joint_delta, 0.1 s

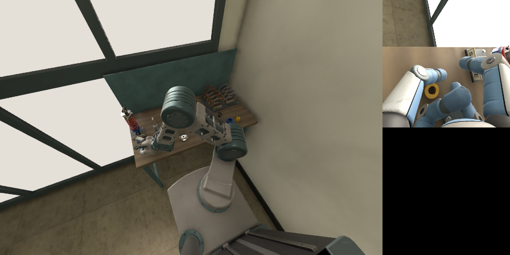R joints 42 -106 40 129 18 -32 115, 469 264 28, 53 49 -69, 67 -74 0, 17, tips 0 -12 158, 43 0 158, 0 24 158, 24 0 98. Torso joints 573. Base. Camera 7 135 750, 54 -23 -81, -39 -92 0

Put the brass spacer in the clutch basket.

R517462491536511478519499t500500500i500500500m500500500r500500501 B500500500
